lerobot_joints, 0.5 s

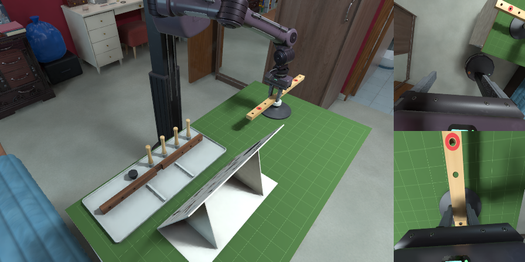R joints 93 4 -122 67 -62 14 -100, 545 -30 95, 0 -1 -100, -97 25 0, 29. L joints 14 120 -3 123 -84 31 120, 338 406 360, 0 0 -100, 0 -100 0, 110. Torso joints 860. Base. Camera 711 -1063 761, -37 65 -67, 87 49 0
{"right_j1.pos": 92.8, "right_j2.pos": 4.0, "right_j3.pos": -121.8, "right_j4.pos": 66.6, "right_j5.pos": -61.7, "right_j6.pos": 14.3, "right_j7.pos": -100.1, "right_grip.pos": 27, "left_j1.pos": 14.4, "left_j2.pos": 120.2, "left_j3.pos": -2.7, "left_j4.pos": 123.3, "left_j5.pos": -83.7, "left_j6.pos": 31.4, "left_j7.pos": 120.4, "left_grip.pos": 100, "t1.pos": 860.3, "forward.pos": 0.0, "left.pos": 0.0, "turn_left.pos": 0.0}

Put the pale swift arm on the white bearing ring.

{"right_j1.pos": 92.3, "right_j2.pos": 1.6, "right_j3.pos": -122.5, "right_j4.pos": 62.2, "right_j5.pos": -63.3, "right_j6.pos": 17.9, "right_j7.pos": -102.0, "right_grip.pos": 0, "left_j1.pos": 14.4, "left_j2.pos": 120.2, "left_j3.pos": -2.7, "left_j4.pos": 123.3, "left_j5.pos": -83.6, "left_j6.pos": 31.4, "left_j7.pos": 120.4, "left_grip.pos": 100, "t1.pos": 860.3, "forward.pos": -0.1, "left.pos": 0.0, "turn_left.pos": 0.0}
